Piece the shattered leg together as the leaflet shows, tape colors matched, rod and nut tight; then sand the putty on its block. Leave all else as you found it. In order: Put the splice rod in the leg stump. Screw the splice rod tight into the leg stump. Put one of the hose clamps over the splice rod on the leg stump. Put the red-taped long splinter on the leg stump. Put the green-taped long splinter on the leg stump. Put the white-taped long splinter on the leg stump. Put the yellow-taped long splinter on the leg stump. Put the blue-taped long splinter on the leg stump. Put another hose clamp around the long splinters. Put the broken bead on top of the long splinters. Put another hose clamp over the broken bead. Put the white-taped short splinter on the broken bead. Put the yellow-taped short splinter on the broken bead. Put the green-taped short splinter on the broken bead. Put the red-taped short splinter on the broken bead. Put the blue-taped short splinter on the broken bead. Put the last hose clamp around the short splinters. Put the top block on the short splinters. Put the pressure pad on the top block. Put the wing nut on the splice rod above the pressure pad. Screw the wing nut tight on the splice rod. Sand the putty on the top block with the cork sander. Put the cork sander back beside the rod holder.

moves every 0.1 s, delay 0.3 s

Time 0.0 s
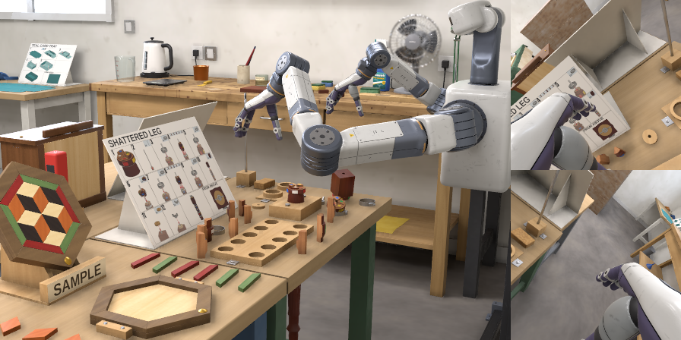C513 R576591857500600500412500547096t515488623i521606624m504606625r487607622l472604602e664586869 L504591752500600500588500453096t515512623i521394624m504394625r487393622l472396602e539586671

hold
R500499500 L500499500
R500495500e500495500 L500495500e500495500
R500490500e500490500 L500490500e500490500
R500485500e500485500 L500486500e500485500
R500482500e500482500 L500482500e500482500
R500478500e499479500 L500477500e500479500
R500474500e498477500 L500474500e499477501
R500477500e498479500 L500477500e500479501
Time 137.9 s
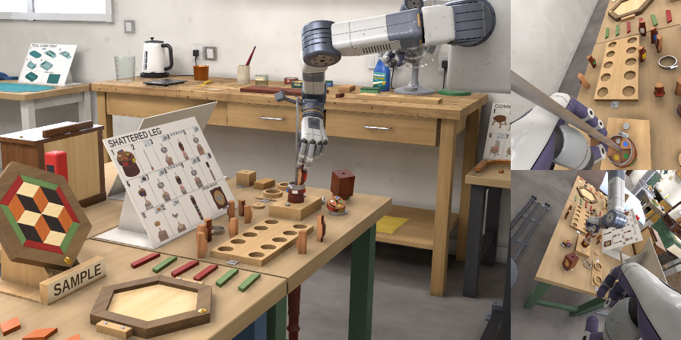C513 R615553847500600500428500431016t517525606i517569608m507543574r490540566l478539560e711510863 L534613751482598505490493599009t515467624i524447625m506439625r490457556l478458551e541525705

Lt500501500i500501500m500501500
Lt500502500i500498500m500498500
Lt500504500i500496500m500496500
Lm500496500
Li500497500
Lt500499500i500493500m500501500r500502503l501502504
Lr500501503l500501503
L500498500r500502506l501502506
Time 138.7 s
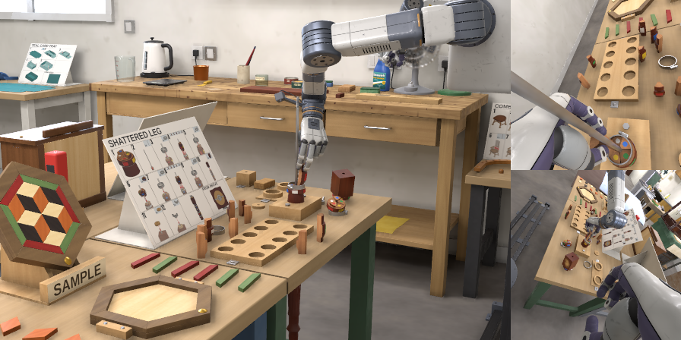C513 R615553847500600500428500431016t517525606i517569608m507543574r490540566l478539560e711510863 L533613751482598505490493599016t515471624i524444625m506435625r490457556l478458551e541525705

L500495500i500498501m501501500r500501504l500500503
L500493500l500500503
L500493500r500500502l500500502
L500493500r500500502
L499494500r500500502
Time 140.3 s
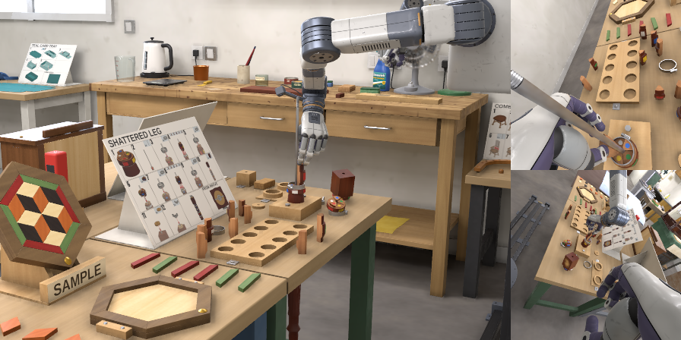C513 R615553847500600500428500431016t517525606i517569608m507543574r490540566l478539560e711510863 L534608751482598505490493599018t515470624i524437626m507437625r490460566l478461560e540522703

L504496498
L502498499
hold
hold
L503494498500499500500t500506500i500494500m500494500
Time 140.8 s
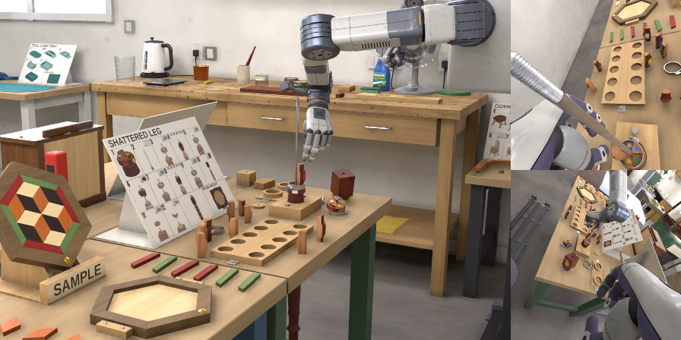C513 R615553847500600500428500431016t517525606i517569608m507543574r490540566l478539560e711510863 L537605749482598505490493599018t515470624i524437626m507437625r490460566l478461560e540521702

L508486497500498500500t500508500i500492500m500492500
L514476494500497500500
L518469489499496500500e497482490
L520468480498494500500e496473485
Re500502500 L520473470498492500500e497472480
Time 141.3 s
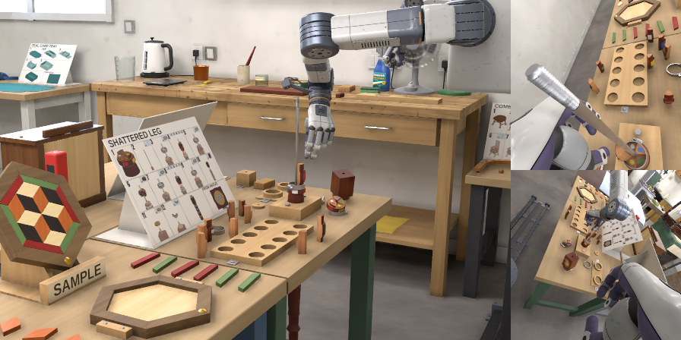C513 R615553847500600500428500431016t517525606i517569608m507543574r490540566l478539560e711510863 L539602749482598505489493599028t515474624i524432626m507432625r490460566l478461560e539519701

L512491461498491500500e497485470
Re500498500 L504509455498492499500e498499465
L497523453498493499500e499508465
L494528455498494499500
L493528458498494500500
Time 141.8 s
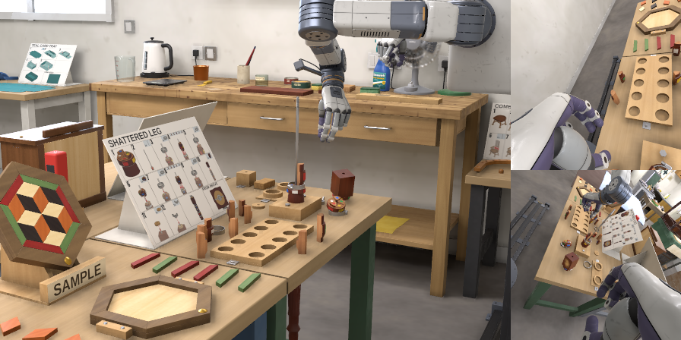C513 R615553848500600500428500431016t517525606i517569608m507543574r490540566l478539560e711510863 L548589737481598501478495597034t515478624i524429626m507429625r490460566l478461560e538508691

L494529457498494500500e505517465
L494527458499494500500
L494527458499495500500
L494525462499495500500
L495524466498495500500
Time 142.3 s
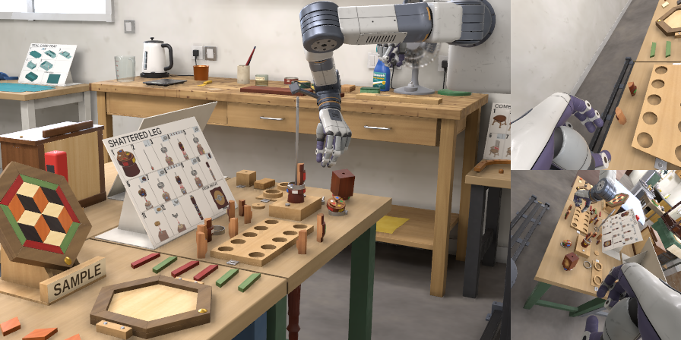C513 R615553847500600500428500431016t517525606i517569608m507543574r490540566l478539560e711510863 L545603713482598496467498594034t515478624i524429626m507429625r490460566l478461560e539515673

L495521473499496500500
L496519478499497500500
L497518486
L499517492
L500513497
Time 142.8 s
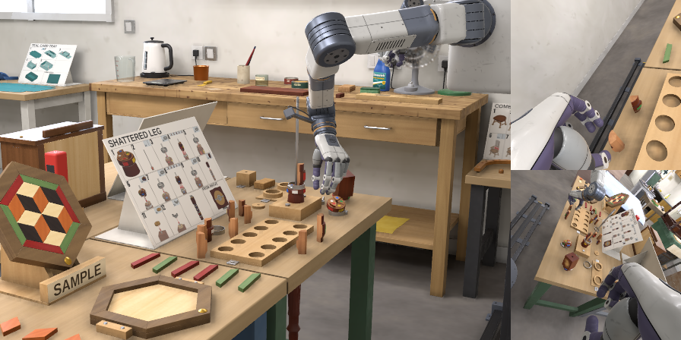C513 R615553847500600500428500431016t517525606i517569608m507543574r490540566l478539560e711510863 L542616694483598492458500591034t515478624i524429626m507429625r490460566l478461560e542520660

L500509499
hold
hold
hold
L500505499t501496500i500503500m500501500
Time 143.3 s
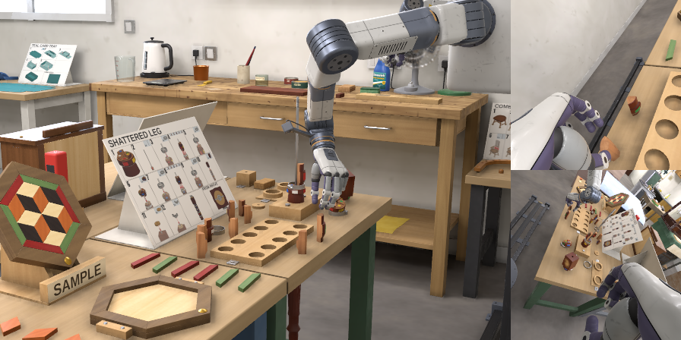C513 R615553847500600500428500431016t517525606i517569608m507543574r490540566l478539560e711510863 L542623690483598492457500590034t515478624i524429626m507429625r490460566l478461560e543524659

L500511499t501492499i500505499m500503499r500499498l501499498
L500512499500500499500t500497500i500502500m500501500r500499500l501500500
L499510500t500502500i500499500
L499508500m500500501r500500501l500500501
L500507500
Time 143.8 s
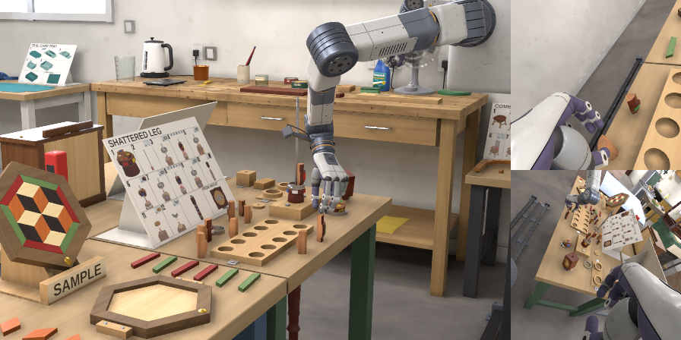C513 R615553847500600500428500431016t517525606i517569608m507543574r490540566l478539560e711510863 L542626690483598492457500590026t515473624i524432625m507431625r490460565l479461559e543525660

L500507500e499501504
L500506500
L500504501
hold
L500500500
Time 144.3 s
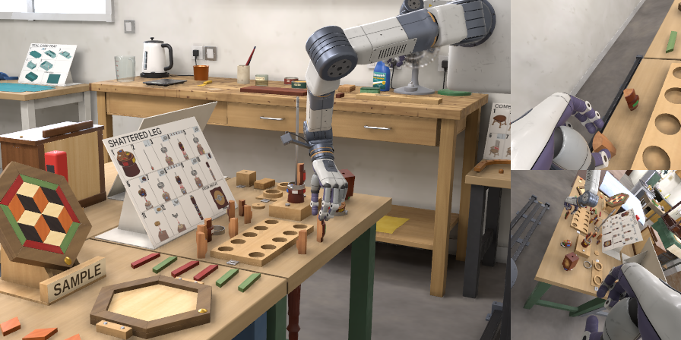C513 R615553847500600500428500431016t517525606i517569608m507543574r490540566l478539560e711510863 L542631690484598492457501590030t515476624i524430626m507431626r490459566l479461560e543527661

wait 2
Lt500496500i500506500m500506500
hold
Lt500496501i500506500m500506500
Lt500497501i500506500m500506500
Lt500496500i500506500m500506500
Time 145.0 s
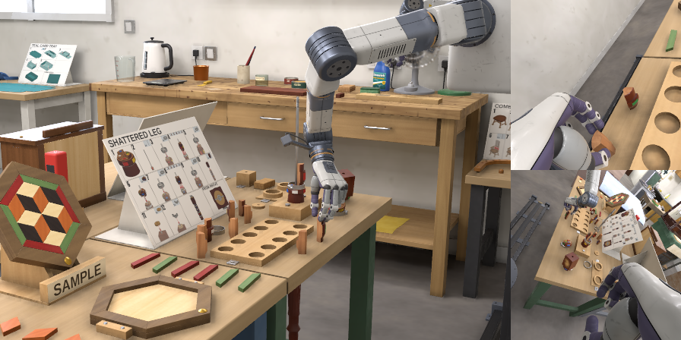C513 R615553847500600500428500431016t517525606i517569608m507543574r490540566l478539560e711510863 L542631690484598492457500590023t515473624i524435626m507435626r490459566l479461560e543528662

Lt500494500i500506500m500506500
Lt500498499i500506499m500501499
Li500507499
Li499506500
hold
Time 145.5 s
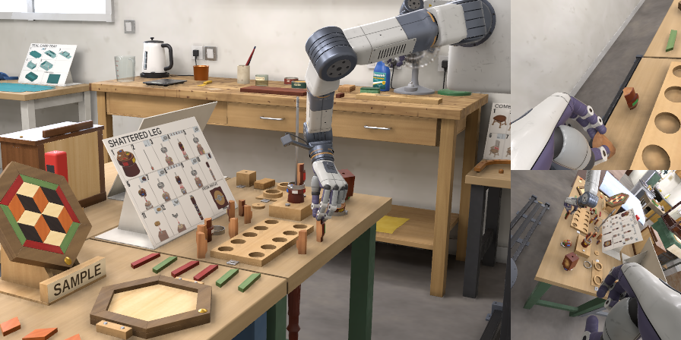C513 R615553847500600500428500431016t517525606i517569608m507543574r490540566l478539560e711510863 L542631690484598492457500590014t515470625i524442626m507440627r490459566l479461560e543528662

Lt500493499i499500499m499504499r500500499l500500499
Lt501488497i499502498m499505498r500500497l500500497
Ll501500497
Li499504499m500506498r500500497
Lt500495499i499502499m500506498r500500497l501499497
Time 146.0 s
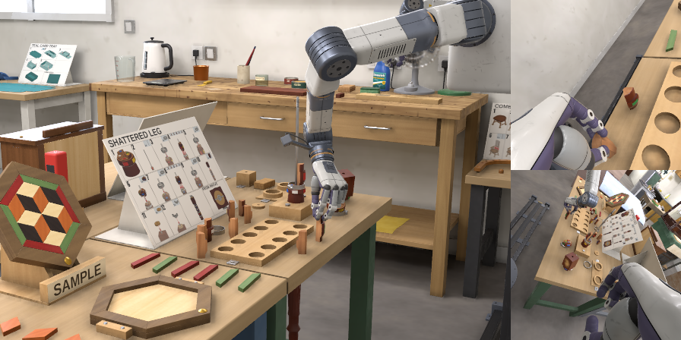C513 R615553847500600500428500431016t517525606i517569608m507543574r490540566l478539560e711510863 L542631690484598492457500590012t515470624i524446626m506440626r490459566l479461559e543528662

hold
Lr500500497l500500498
L500499500t500494499r500499498l500499498
L500495500
L500491500
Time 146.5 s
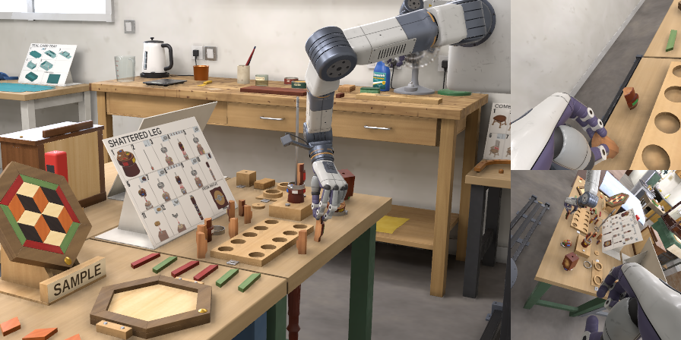C513 R615553847500600500428500431016t517525606i517569608m507543574r490540566l478539560e711510863 L542631690484598492457500590011t515469624i523446625m506440626r490460561l479460555e543528662

L500490500
L500492500
L500495500
hold
L500500500
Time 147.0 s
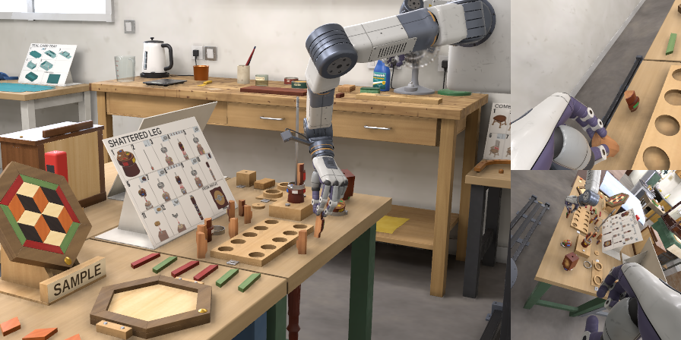C513 R615553847500600500428500431016t517525606i517569608m507543574r490540566l478539560e711510863 L541628690484598492457500590011t515469625i523446625m506440626r490459559l479459553e543526661

Lt499493498i500501500r499499499
hold
L500496501500497500500
L499489502501493500500
L492483507501487500500
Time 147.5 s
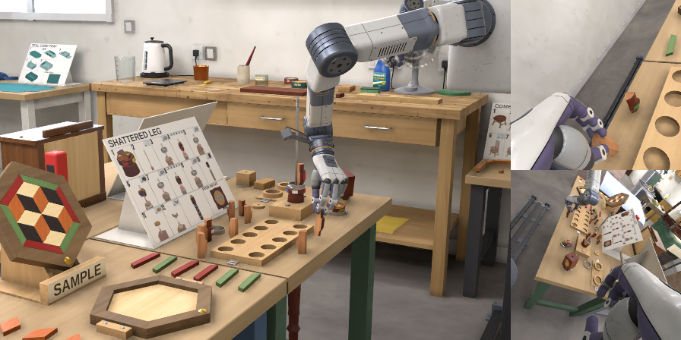C513 R615553847500600500428500431016t517525606i517569608m507543574r490540566l478539560e711510863 L542627690484598492457500590011t515469625i523446625m506440626r490458559l479459553e543525660

L484481516501482500500
L476481525501477500500
L471483530501475500500
L468484532501474500500e493498524
L469485533501475501500t499493498i500502499m500507497
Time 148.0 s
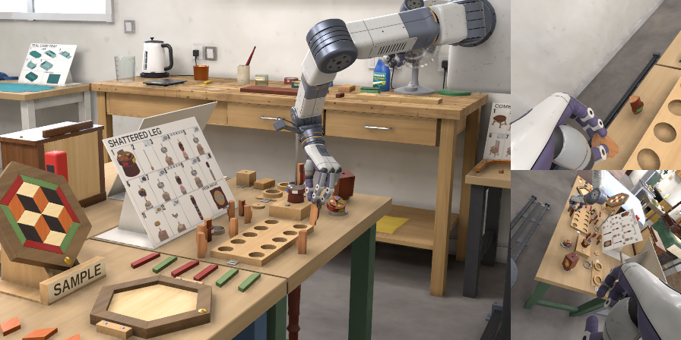C513 R615553847500600500428500431016t517525606i517569608m507543574r490540566l478539560e711510863 L537620694485598490439499579011t515469624i523446625m506440626r490458558l479459553e543523660

L469484533501475501500t499492498r500499499l500500499
L469485532501475501500t500491498r500499498
L469485531501475501500l500499498
L469485532501475501500
L470485532501475502500r500500499e499502533
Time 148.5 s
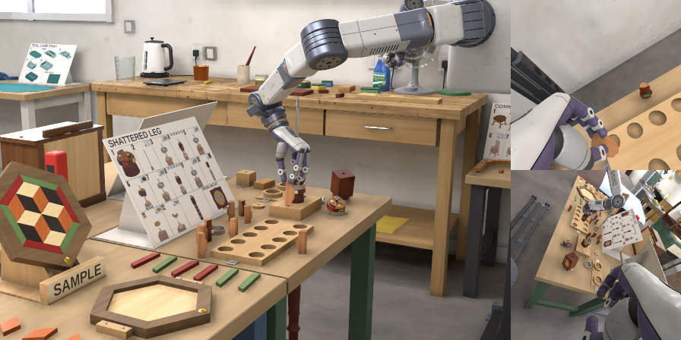C513 R615553847500600500428500431016t517525606i517569608m507543574r490540566l478539560e711510863 L522612711491599486410498544010t514469624i524447625m506440626r490458558l478459553e540523672

L473486532501475502500e500502535
L478488532501475502500e502504533
L486491532500474502500e502504529
L494494533500474502500e502503520
L501496534501475502500
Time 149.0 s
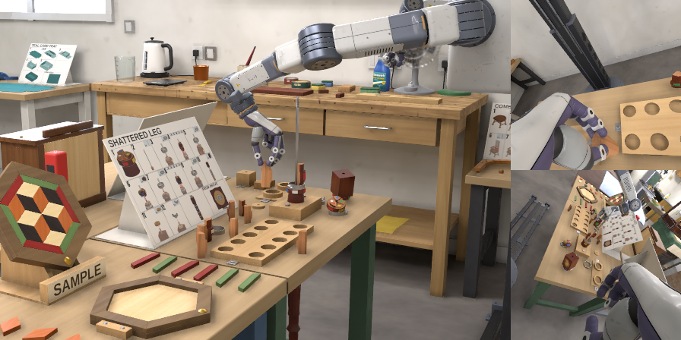C513 R615553847500600500428500431016t517525606i517569608m507543574r490540566l478539560e711510863 L507604727496599484400496500010t514468625i524447625m506440626r490457556l478458551e539526688

L510499534501476502500
L517502535500475502500
L524504536500475501500
L527505535501475501500e498497481
L527505533501476501500
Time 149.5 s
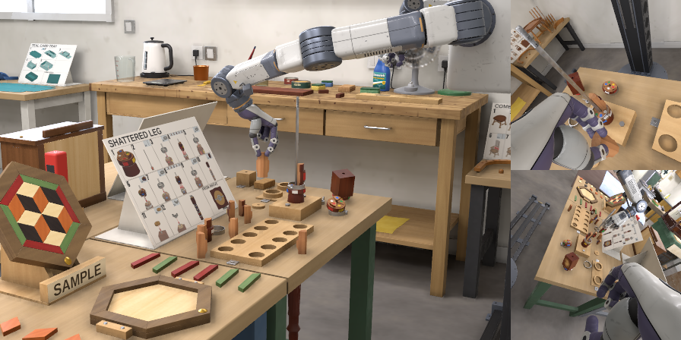C513 R615553847500600500428500431016t517525606i517569608m507543574r490540566l478539560e711510863 L507602745501599483411493455010t514468625i524447625m506440626r490457556l478458551e540527697

L524504530500479501500
L520504524500482501500
L517504517500485501500
L514505507501489501500
L512505498t500494498i499500500
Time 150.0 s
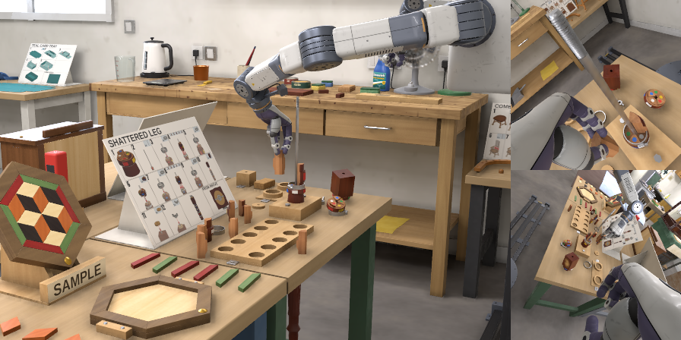C513 R615553847500600500428500431016t517525606i517569608m507543574r490540566l478539560e711510863 L520604762506599484437491423010t514468625i524447625m506440626r490457556l478458551e539527690

L510506491r500500501l500501501e499498489
L508507488500500500500
L506505489t501494499i500501500r500500502l501501502
L505504490
L503503494
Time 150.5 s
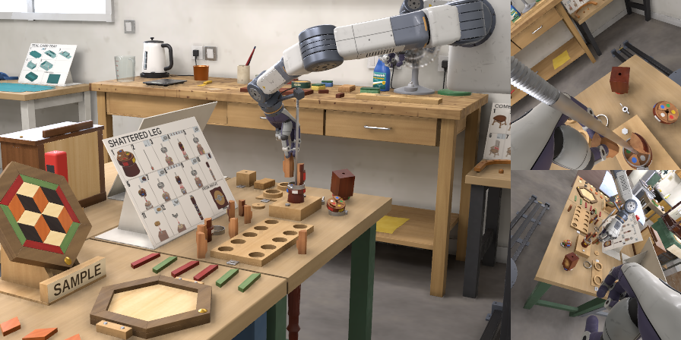C513 R615553847500600500428500431016t517525606i517569608m507543574r490540566l478539560e711510863 L527607763507599485447491416011t514469624i523446625m506440626r490457557l478459552e539526684

hold
hold
hold
L501499499500499498500
L500499497501497497500
L500499496
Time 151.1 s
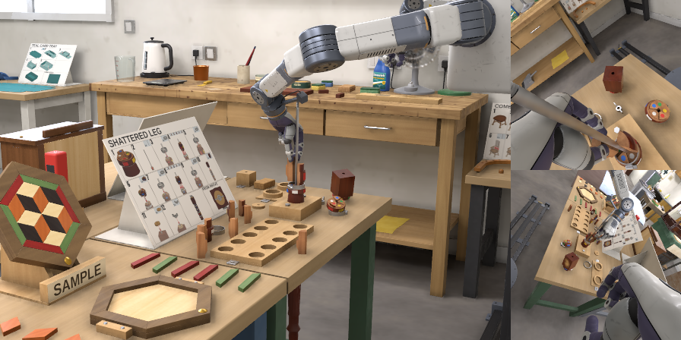C513 R615553847500600500428500431016t517525606i517569608m507543574r490540566l478539560e711510863 L528609760507599485447491416011t515469625i524446625m506440626r490457558l479459553e539526681

L501500497
L502501498
L501501498
L500502499
hold
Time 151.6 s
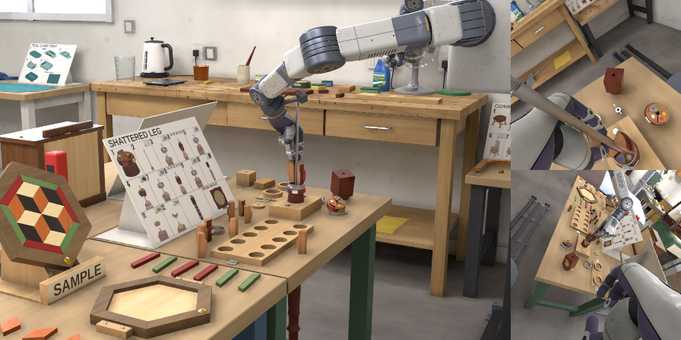C513 R615553847500600500428500431016t517525606i517569608m507543574r490540566l478539560e711510863 L529608759510599487449493414011t515469625i524446625m506440626r490457558l479459553e539527679

L500502500
L500502500
L500502501t499493498
hold
L499500502
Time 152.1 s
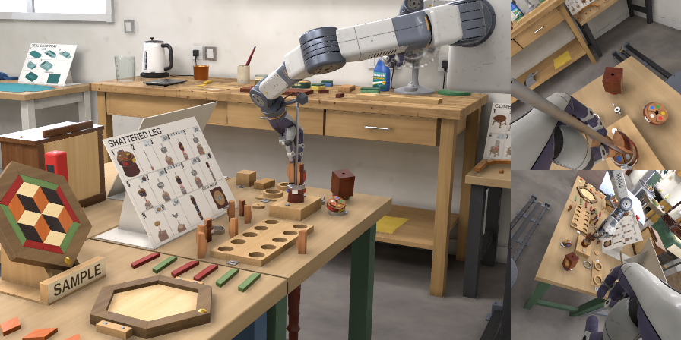C513 R615553847500600500428500431016t517525606i517569608m507543574r490540566l478539560e711510863 L529609758510599487449493414011t515469625i524446625m506440626r490457558l479459553e540527679

L499500502
L499500502
L499500502
hold
hold
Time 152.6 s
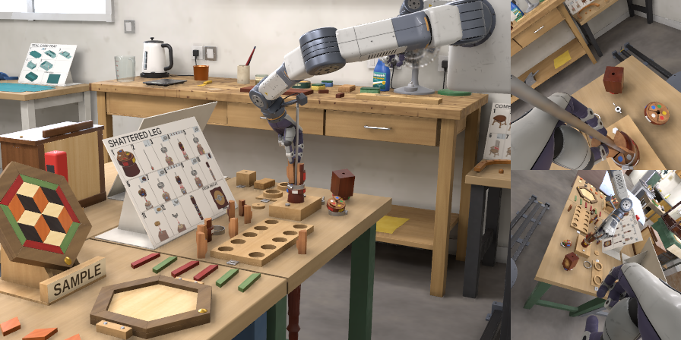C513 R615553847500600500428500431016t517525606i517569608m507543574r490540566l478539560e711510863 L529610759510599486449493414011t515469625i524447625m506440626r490457558l479459553e540528679

L500501500
L500502500
L500503500
L500503500
L501502499
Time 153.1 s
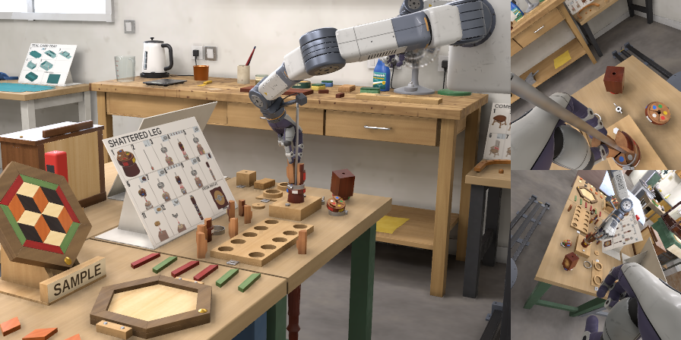C513 R615553847500600500428500431016t517525606i517569608m507543574r490540566l478539560e711510863 L528610759510599486449493414011t514469625i524447625m506440626r490457558l479459553e540528680

L501501498
L501501498
L501502498
hold
hold
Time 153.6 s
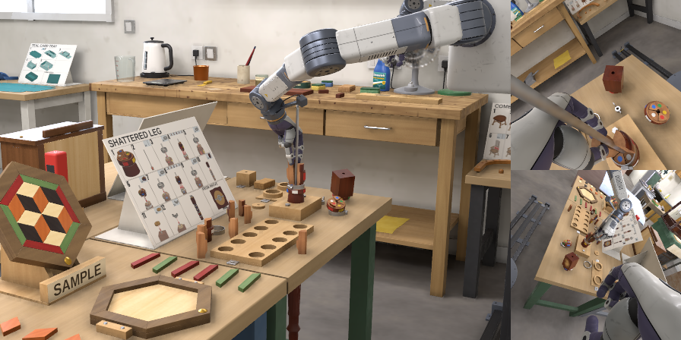C513 R615553847500600500428500431016t517525606i517569608m507543574r490540566l478539560e711510863 L529611759510599487449493414011t514469625i524447625m506440626r490457558l479459553e540528680

L500502499t500492498
L500503499t500491498m500507497r500500499l500500499
Lr500500498l500499499
hold
Ll500499499
Lr500499499
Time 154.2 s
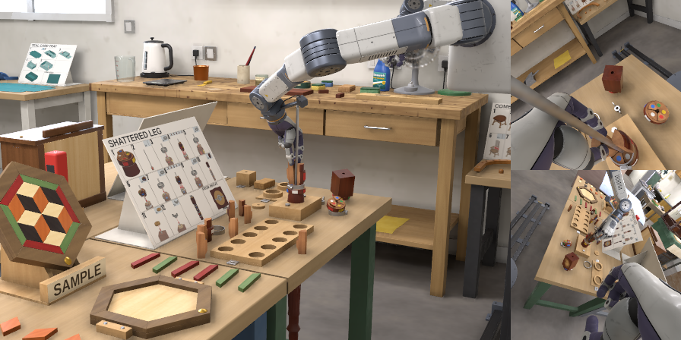C513 R615553847500600500428500431016t517525606i517569608m507543574r490540566l478539560e711510863 L529611759510599487449493414011t514469625i523447625m506440625r490458558l479459552e540529679

hold
L501501500
L501499499
L500497499
L500496500t501492498m499506497
L500495501t500494499r500501501
L500495500t500494498l501501501
L500496500
